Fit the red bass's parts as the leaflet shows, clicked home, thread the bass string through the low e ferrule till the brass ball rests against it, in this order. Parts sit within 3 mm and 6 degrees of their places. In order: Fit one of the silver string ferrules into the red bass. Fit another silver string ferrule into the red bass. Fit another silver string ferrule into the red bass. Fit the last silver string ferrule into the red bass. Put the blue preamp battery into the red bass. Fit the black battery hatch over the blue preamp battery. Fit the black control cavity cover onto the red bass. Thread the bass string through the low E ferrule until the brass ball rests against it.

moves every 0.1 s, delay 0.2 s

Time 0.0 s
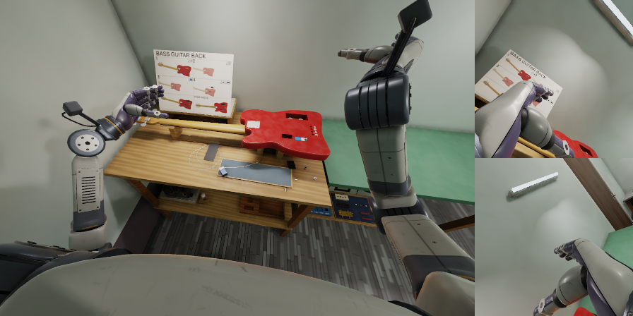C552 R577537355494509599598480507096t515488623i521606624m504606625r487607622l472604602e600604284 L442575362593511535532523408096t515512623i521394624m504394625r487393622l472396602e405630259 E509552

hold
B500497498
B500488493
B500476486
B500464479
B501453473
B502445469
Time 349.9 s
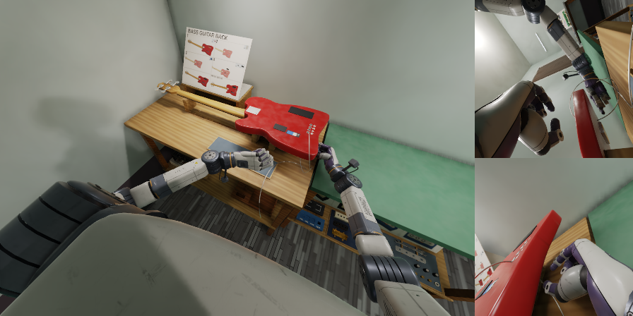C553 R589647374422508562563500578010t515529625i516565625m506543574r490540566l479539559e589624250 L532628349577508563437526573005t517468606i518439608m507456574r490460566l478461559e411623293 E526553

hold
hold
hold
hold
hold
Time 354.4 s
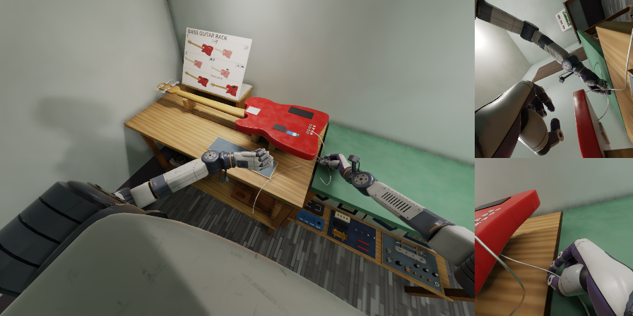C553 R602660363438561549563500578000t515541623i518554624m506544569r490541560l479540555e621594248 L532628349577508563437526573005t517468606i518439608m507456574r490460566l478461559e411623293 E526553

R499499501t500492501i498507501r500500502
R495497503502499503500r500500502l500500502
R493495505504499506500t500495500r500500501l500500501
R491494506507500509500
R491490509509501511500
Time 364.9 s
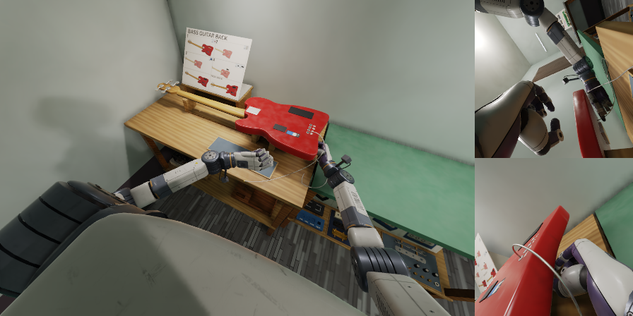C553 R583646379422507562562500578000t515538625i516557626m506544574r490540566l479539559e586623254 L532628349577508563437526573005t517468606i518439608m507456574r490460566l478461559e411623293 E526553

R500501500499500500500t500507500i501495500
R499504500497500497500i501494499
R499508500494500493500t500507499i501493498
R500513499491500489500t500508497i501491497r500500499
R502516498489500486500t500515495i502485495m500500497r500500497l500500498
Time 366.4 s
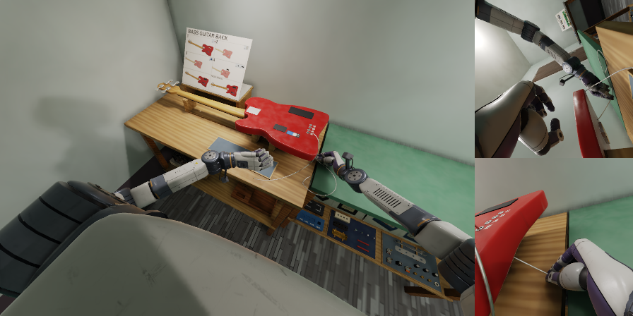C553 R600660366438560550563500578000t516543626i517552626m506544566r490540559l479540553e620595249 L532628349577508563437526573005t517468606i518439608m507456574r490460566l478461559e412623293 E526553

Rt499494499i499506500m500500506r499501505
Rt498492499i498509500m500500506
Rt499493498i498512499m500501504r500500504l500500502
Ri499508498m500500503r500500502
Rt500499500i499503500r500500502l500500502
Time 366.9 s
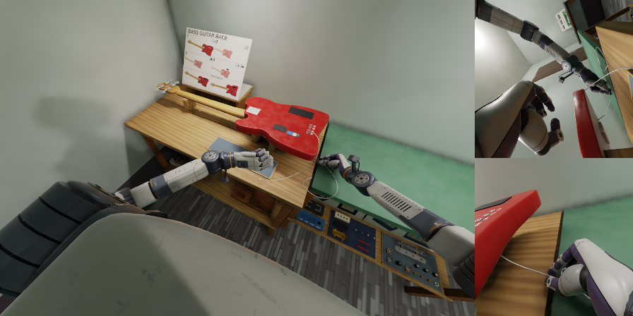C553 R602660363438561549562500578001t515535624i516557625m506543573r490541564l478539556e621594248 L532628349577508563437526573005t517468606i518439608m507456574r490460566l478461559e412623293 E526553

Ri500500501r500500502
Ri500498501l501500502
Rt500496500i499503500
R496498503502500502500
R494496505504500505500t500496500
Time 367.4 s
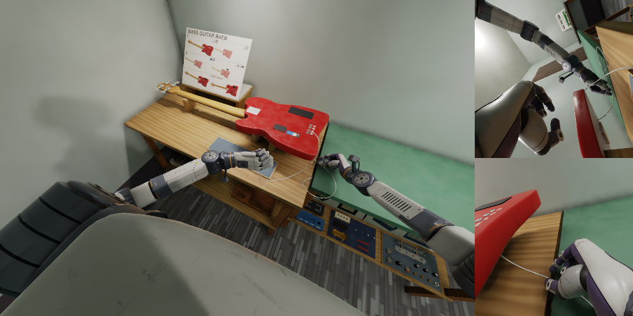C553 R602660364438561549562500578004t515533624i515561626m506543575r490540566l479539559e621595248 L532628349577508563437526573005t517468606i518439608m507456574r490460566l478461559e411623293 E526553

R492493506506500508500i500502500
R491491508508500510500
R489489509510500512500
R487489510511500514500
R488489510511501514500
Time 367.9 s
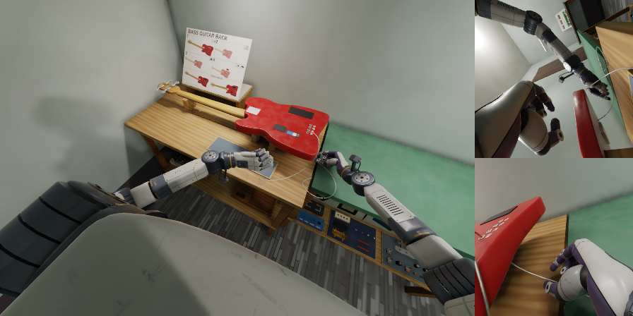C553 R597656367430546555562500579009t515529624i515564625m506543575r490540566l479539559e611610244 L532628349577508563437526573005t517468606i518439608m507456574r490460566l478461559e411623293 E526553

R487489511511501514500
R487489511511501514500
R487490511511500514500
R489491509509500511500
R491493507507500508500
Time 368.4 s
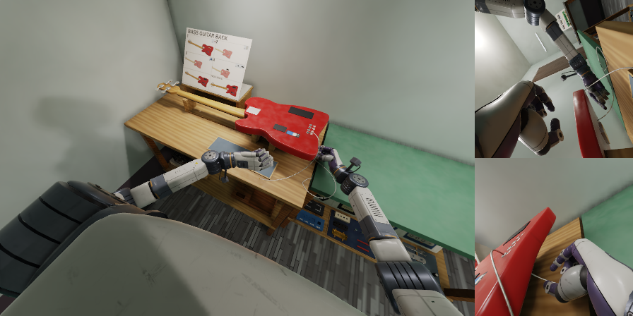C553 R591650373423518561562500578010t515529624i515564625m506543575r490540566l479539559e595622247 L532628349577508563437526573005t517468606i518439608m507456574r490460566l478461559e411623293 E526553

R495496504505501505500
hold
R499500500
R500499500
hold
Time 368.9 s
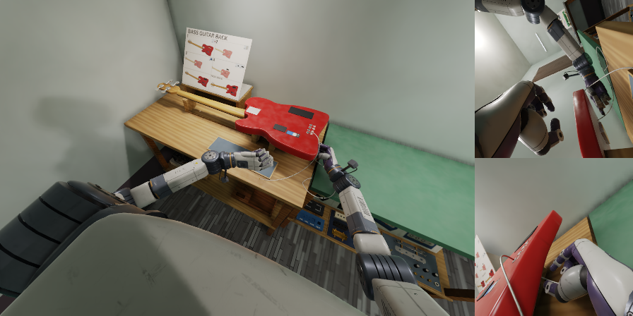C553 R588647375422507562563500578010t515529624i515564625m506543575r490540566l479539559e589624250 L532628349577508563437526573005t517468606i518439608m507456574r490460566l478461559e411623293 E526553

R498500501
R493499505
R489498508t500502500i500499500
R487497510t501508498i501493498m500500499r500500499l500500499
R488497508499499500500t500502500i500498500l500500501
Rt501508498i501493498m500500498r500500498l500500499
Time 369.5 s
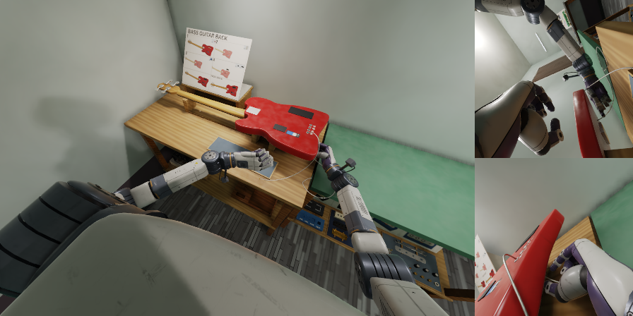C553 R585647377422507562563500578008t515530624i515563625m506543575r490540566l479539559e587624252 L532628349577508563437526573005t517468606i518439608m507456574r490460566l478461559e411623293 E526553

R498500501500500500500t500499501i500501501m500500501r500500501l500500501
Rt500502499i500498499m500500501r500500501l501500500
Rt499498501i499502501r500500501l500500501
Rt500502501i500498501
Ri500499501
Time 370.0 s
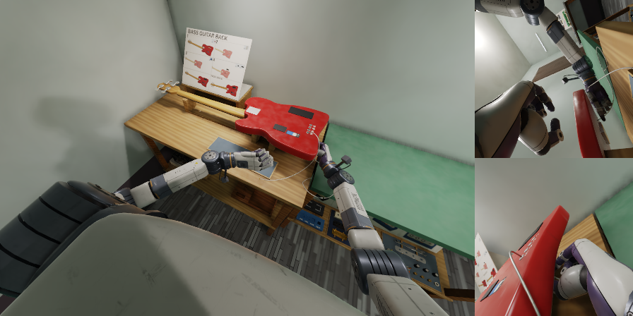C553 R583646378422507562562500578001t515535623i516559624m507543574r490540566l479539560e586623253 L532628349577508563437526573005t517468606i518439608m507456574r490460566l478461559e411623293 E526553

Rt500504500i501496500
Rt500505500i501495500
Rt499505500
Rt500504500i500495500
Rt500506500i500494499
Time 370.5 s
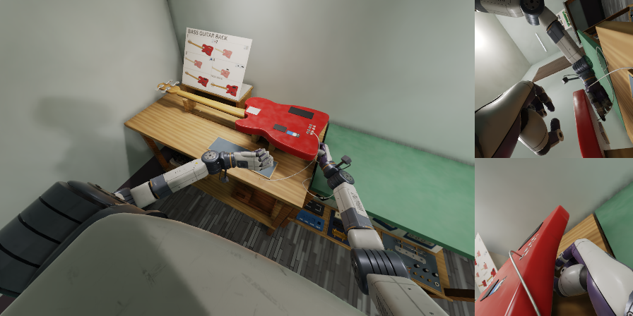C553 R583646378422507562562500578000t515539625i517555626m507543574r490540566l478539560e586623253 L532628349577508563437526573005t517468606i518439608m507456574r490460566l478461559e411623293 E526553

Ri501493498
Rt500507499
Rt501508497i502491497m500500499r500500499l500500499
Rt502515494i503484494m500500497r500500497l501500497
Rt502523490i504476489
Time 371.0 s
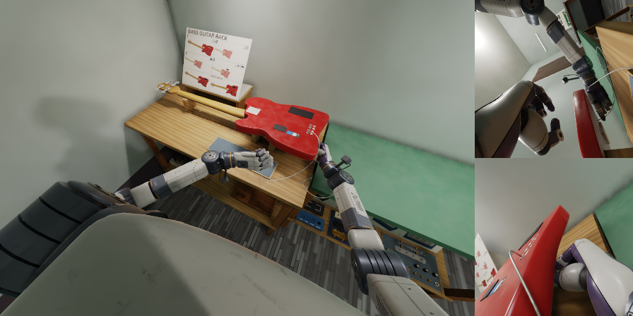C553 R583646378422507562562500578000t515542626i517553626m507543574r490540566l478539560e586623253 L532628349577508563437526573005t517468606i518439608m507456574r490460566l478461559e411623293 E526553

Rm500500497r500500497l501501497
R500501501499500499500t502522491m500500497r500500497l501500497
R499505501496500496500m500500497r500500497l501500498
R500510501493500492500m500500497r500500497l500500498
R501514500490500488500m500500497r500500497l500500498
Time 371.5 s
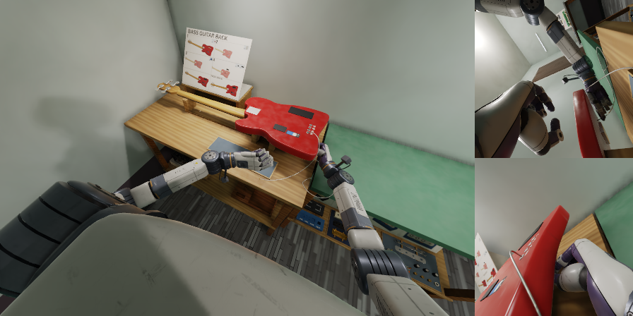C553 R583647379422509562562500578000t513543625i517551626m507544570r490540562l479539555e587623253 L532628349577508563437526573005t517468606i518439608m507456574r490460566l478461559e411623293 E526553

R504517499489500485500m500500497l500500498e528486497
R507518496488500484500m500500497r500501498l500501498e535479498
R511518492487500484500m500500497r500501498e541471499
R515514489488500485500m500501498l500501499
R519511485489499486500r499501499l500501499
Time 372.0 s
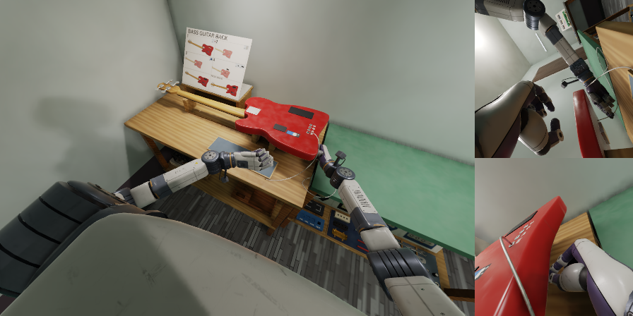C553 R585655377427536558562500578000t513543625i517551626m507544565r490541558l479540552e601615252 L532628349577508563437526573005t517468606i518439608m507456574r490460566l478461559e411623293 E526553

R526508480491499489500m500501499
R530505476493500491500r500501499l500501499
R530503475494500494500r500502499
R526501478496500495500t504522491i504478490r500501500
R516501486t503514495i502486494m500499503r500499502l500499501
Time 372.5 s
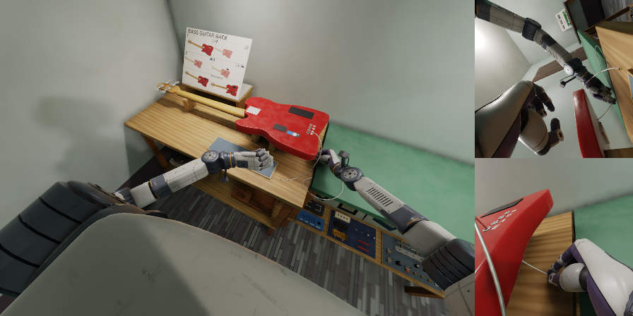C553 R597660368437558551563500578000t513543625i517551626m507545563r490542556l478542551e619596250 L532628349577508563437526573005t517468606i518439608m507456574r490460566l478461559e411623293 E526553

R506500495499499499500t503500498i500499498m500498507r500498506l501498505
Rt502492500i499507500m500500508r500497506l501497506
Rt503491500i499509500m500501507r500499507l501499506
Rt502491500i499508500m500500502l500500504
Rt500496500i499504500m500500502
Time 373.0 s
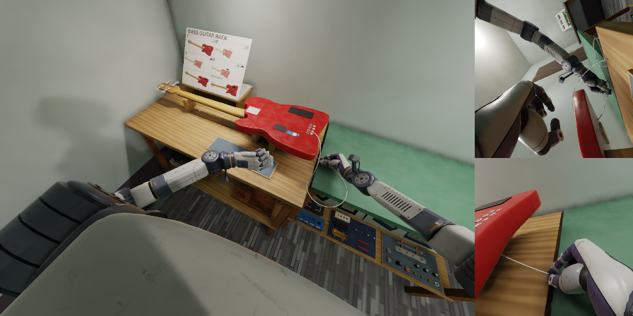C553 R602660363438561549562500578000t514539624i516555625m507544570r490540562l479539556e621594248 L532628349577508563437526573005t517468606i518439608m507456574r490460566l478461559e411623293 E526553

Rt500499500i500501500m500500502r500500501
R498499501t499496500i499504500l500500501
R495497504502500503500t500496500
R493495506505500506500
R491494506507500509500
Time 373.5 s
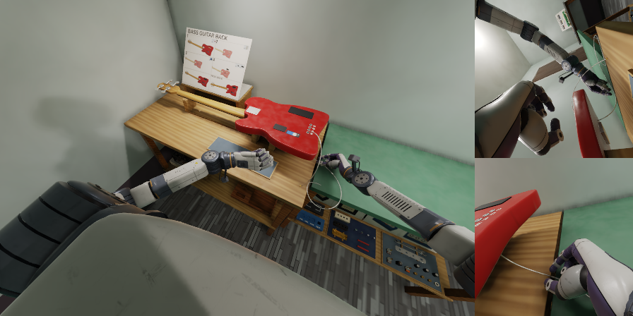C553 R602660364438561549562500578007t515531624i515562625m507544574r490540566l478539559e621595248 L532628349577508563437526573005t517468606i518439608m507456574r490460566l478461559e411623293 E526553

R490491508509500511500
R489489509511501513500i500501500
R488490510511501514500
R488489510511501515500
R487488511511500515500
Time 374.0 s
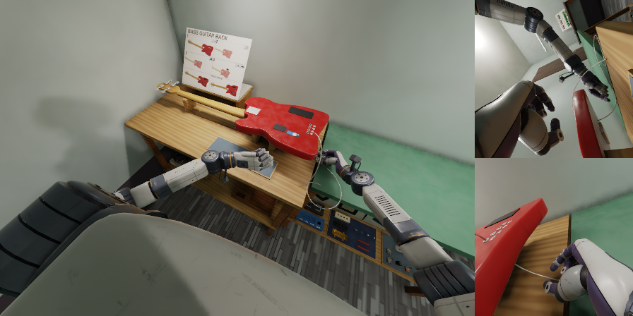C553 R596655368429542556562500578010t515529624i515564625m507544574r490540566l478539560e607615243 L532628349577508563437526573005t517468606i518439608m507456574r490460566l478461559e411623293 E526553

R487489511511500514500
R487490510511500513500
R489492508509501510500
R492494506506501507500
R496496504503500504500
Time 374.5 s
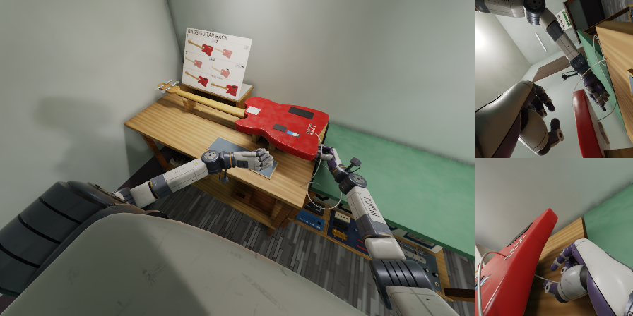C553 R590649373422514561562500579010t515529624i515565625m507544574r490540566l478539560e591623249 L532628349577508563437526573005t517468606i518439608m507456574r490460566l478461559e411623293 E526553

hold
hold
hold
hold
hold
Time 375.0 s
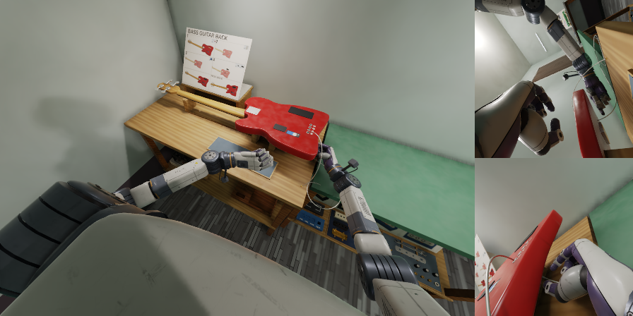C553 R588647375422507562562500578010t515529624i515565625m507544574r490540566l478539560e589623250 L532628349577508563437526573005t517468606i518439608m507456574r490460566l478461559e411623293 E526553

R499500501
R495499504
R490498508t500505500i500496500
R487497511
R486497511i500496500
